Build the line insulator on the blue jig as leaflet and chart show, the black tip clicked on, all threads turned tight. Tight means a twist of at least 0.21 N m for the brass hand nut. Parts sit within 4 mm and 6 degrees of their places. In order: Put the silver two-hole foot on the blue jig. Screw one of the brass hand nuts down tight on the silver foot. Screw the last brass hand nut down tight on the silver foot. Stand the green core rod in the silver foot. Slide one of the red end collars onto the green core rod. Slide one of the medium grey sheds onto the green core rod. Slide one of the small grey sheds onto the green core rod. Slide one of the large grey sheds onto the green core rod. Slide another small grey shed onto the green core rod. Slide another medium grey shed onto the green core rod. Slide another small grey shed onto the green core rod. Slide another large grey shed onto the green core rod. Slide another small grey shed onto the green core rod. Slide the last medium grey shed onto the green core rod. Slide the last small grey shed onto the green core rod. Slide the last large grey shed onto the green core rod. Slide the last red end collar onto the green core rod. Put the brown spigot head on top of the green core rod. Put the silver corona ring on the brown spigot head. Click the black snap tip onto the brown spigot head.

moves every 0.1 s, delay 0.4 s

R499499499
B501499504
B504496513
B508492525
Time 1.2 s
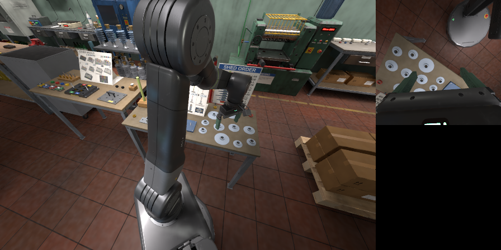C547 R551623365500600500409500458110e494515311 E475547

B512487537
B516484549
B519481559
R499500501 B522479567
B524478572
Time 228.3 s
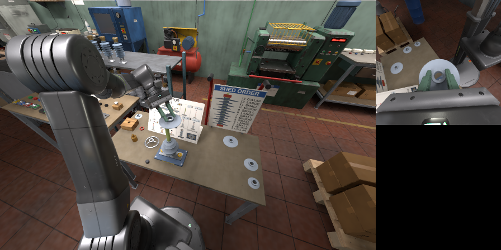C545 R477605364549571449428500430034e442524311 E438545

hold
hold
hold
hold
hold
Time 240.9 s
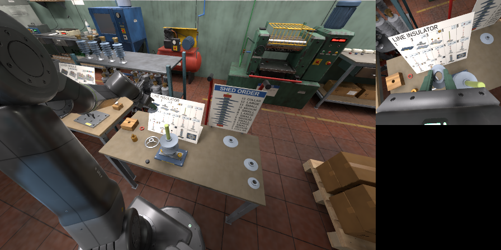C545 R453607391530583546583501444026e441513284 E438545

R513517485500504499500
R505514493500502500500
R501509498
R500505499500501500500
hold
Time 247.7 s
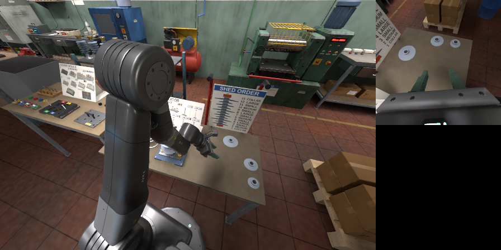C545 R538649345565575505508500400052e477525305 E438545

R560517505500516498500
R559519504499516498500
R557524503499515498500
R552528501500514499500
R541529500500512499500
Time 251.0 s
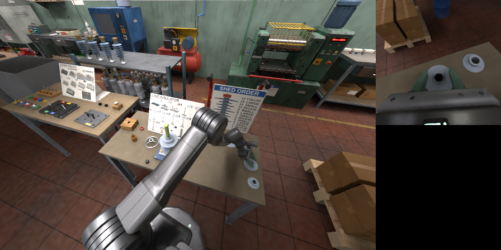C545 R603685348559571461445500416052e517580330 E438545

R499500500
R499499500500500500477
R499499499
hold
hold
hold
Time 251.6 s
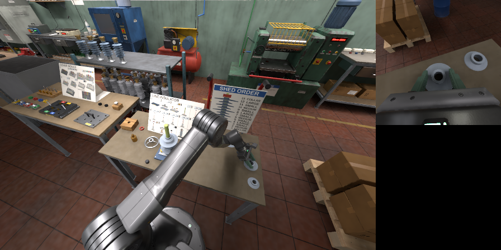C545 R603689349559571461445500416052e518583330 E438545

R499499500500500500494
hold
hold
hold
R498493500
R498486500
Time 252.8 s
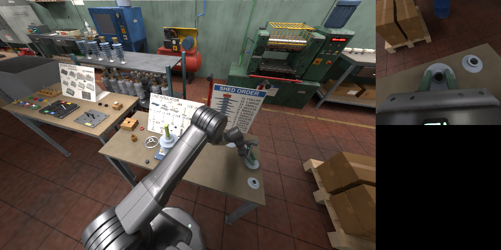C545 R602681349559571462446500416033e517578329 E438545

R449463506500501500500
R448464506
R447465507
R446466507
R446466506
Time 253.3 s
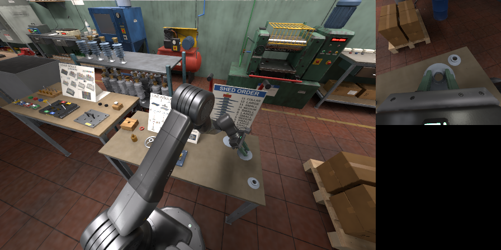C545 R582658351559571462445500416033e502556327 E438545

R447465506
R448464506
R447465506
R447465507
R448465507499500500500
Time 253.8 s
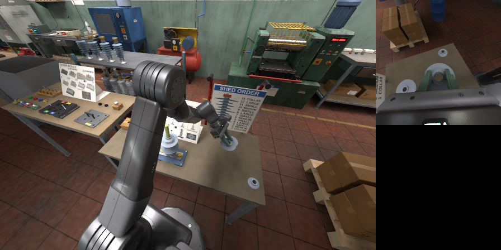C545 R555639355559571461445501417033e482539322 E438545

R448465507
R447466507500500500500
R445468508
R444470508
R443474508
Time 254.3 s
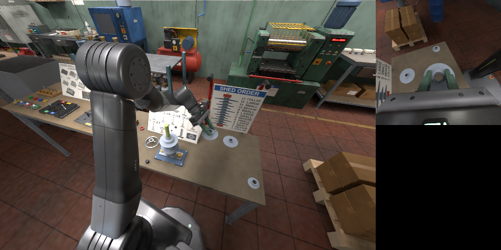C545 R527621358559570461445500416033e464527314 E438545

R441480508
R440488508
R442496507
R452507506
R465516504
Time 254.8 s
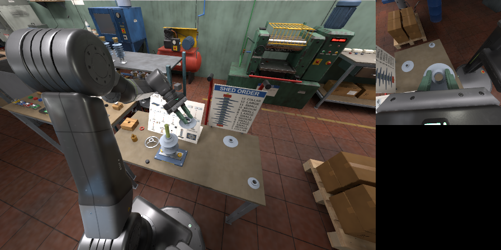C545 R498605363560571462446501416033e450521306 E438545

R480518503
R491514501
R498509499
R500505499
R500502499
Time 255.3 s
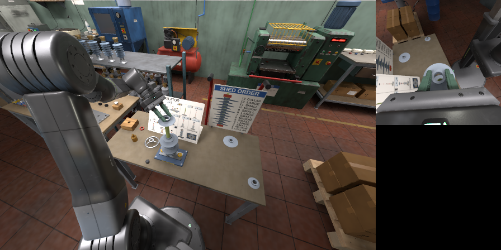C545 R474606366560570461445500416033e439523307 E438545

hold
hold
hold
hold
R501500498
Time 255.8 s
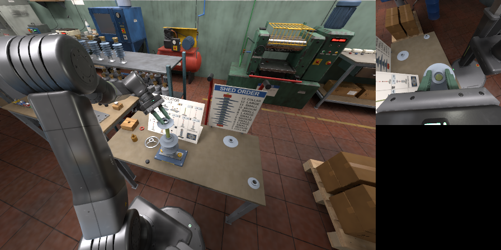C545 R472611366559571461445500416033e438524310 E438545

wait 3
R500499499
hold
hold
R501502498
R501506498
R501507498
R501506499
R500506499
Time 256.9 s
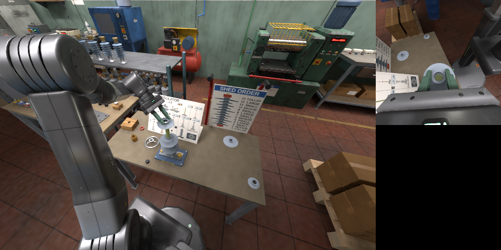C545 R472611366559571461445500416033e438524310 E438545

R500507499
R500509499
R500509499
R500507499
R500504499
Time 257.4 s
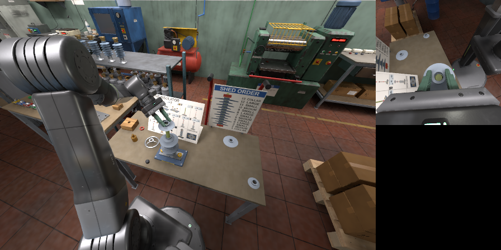C545 R473615366559571461445500416033e438525311 E438545

hold
hold
hold
R500504499
R500510498
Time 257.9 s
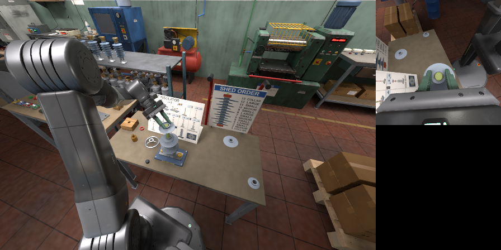C545 R473619366559571461445500416033e438526313 E438545

R500520498
R500527499
R500529499
R500526499
R500519499
R500512499
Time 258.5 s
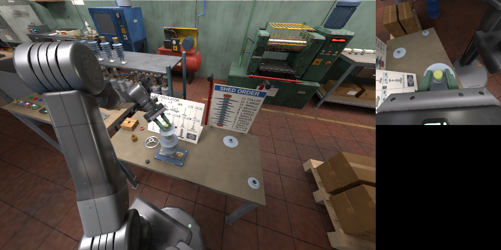C545 R473626366559571461445500416033e437528315 E438545

R500506499
R500503499500500500519
hold
hold
hold
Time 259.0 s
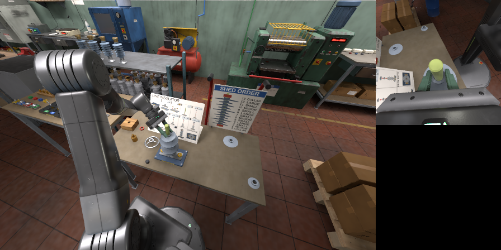C545 R473637366559571461445500416033e436532322 E438545

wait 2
R495497502
R490495506
R482491513
R479487520500501500500
R488486528500503500500
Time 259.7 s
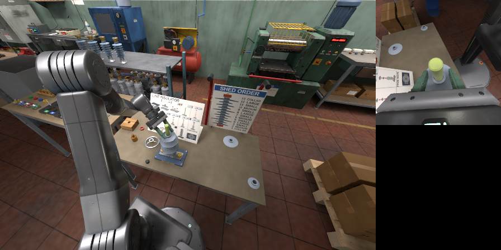C545 R473637366559570461445500416052e436533322 E438545

R505488532500505500500
R526492529500506501500
R543498522500505500500
R555504508501504500500
R560509495501503500500
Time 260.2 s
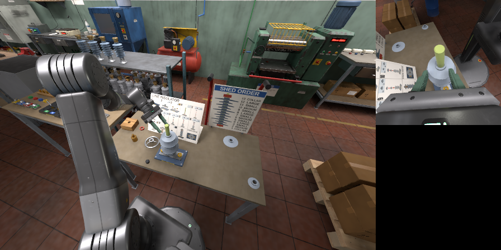C545 R466632375559570460444500417052e433536325 E438545

R561512483
R558514476
R555515471
R554515468500498499500
R553515466
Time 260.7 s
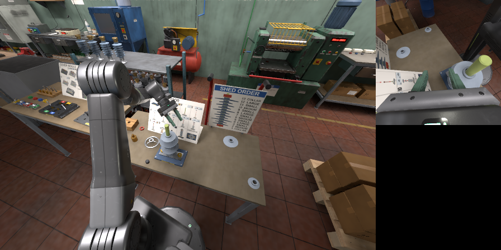C545 R488632384554571455436500423052e445542333 E438545

R551516464500497500500
R550516463
R550515463500497500500
R550515463500497499500
R550516462501497499500
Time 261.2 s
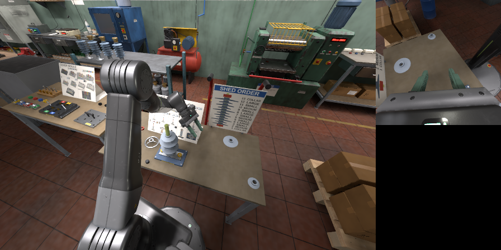C545 R518641369555571455437500422052e461540330 E438545

R550517463501497500500
R550516463500497500500
R550517465
R550518466500498499500
R551519468500497499500
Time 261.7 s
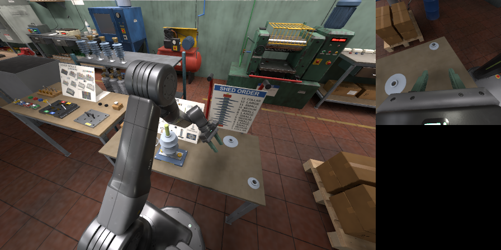C545 R546650350557571458441500419052e478539325 E438545

R551520469
R550523472
R548527476501499500500
R538529482
R527528488
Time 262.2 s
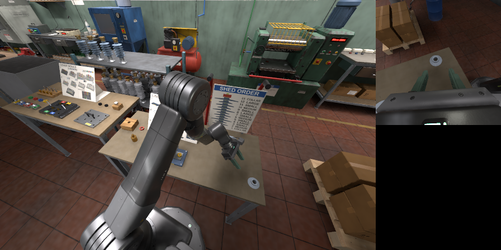C545 R573659331558571460444500417052e499545318 E438545

R515523495500499499500
R506516498
R501509500
R499505500
hold
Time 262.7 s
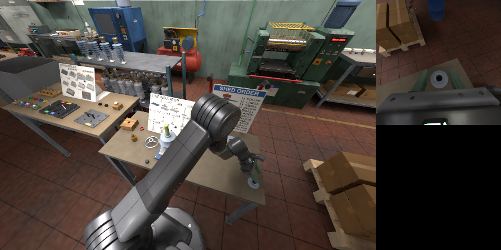C545 R596674320558571461445500417052e518558314 E438545

hold
hold
hold
hold
R498499500
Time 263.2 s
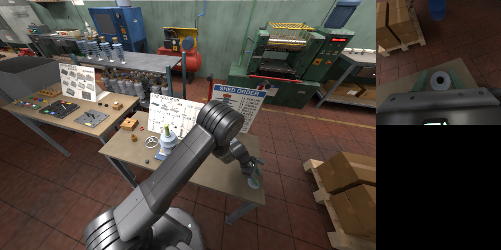C545 R598679319559571461445500416052e521563314 E438545

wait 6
R498503500
R497508499
R497514499
R498517499
R498516499
R499511499
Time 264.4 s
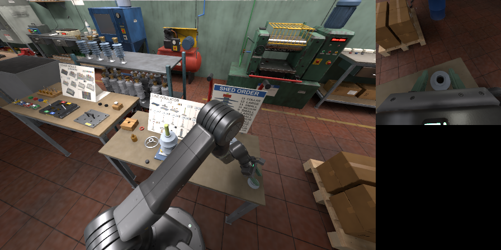C545 R598680320559571461445500416052e521563314 E438545

R499505499
R499502500
hold
R499500500
R499499499500500500476
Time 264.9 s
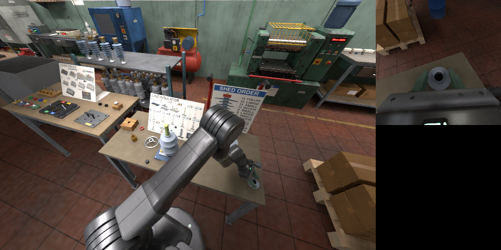C545 R597688319559571461445500416052e523569316 E438545

hold
hold
hold
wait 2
R499500500500500500495
hold
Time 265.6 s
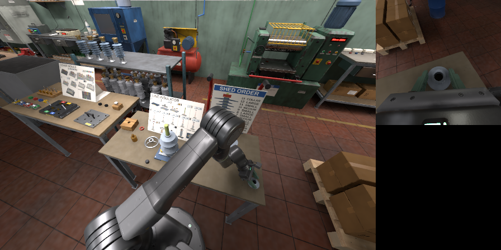C545 R597689319559571461445500416052e524569316 E438545

R499500500500500500490
hold
hold
hold
hold
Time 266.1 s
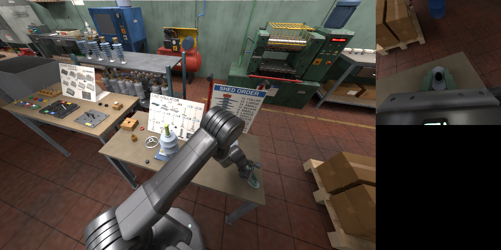C545 R597689319559571461445500416028e524569316 E438545

R499499500
hold
hold
hold
hold
R499493499
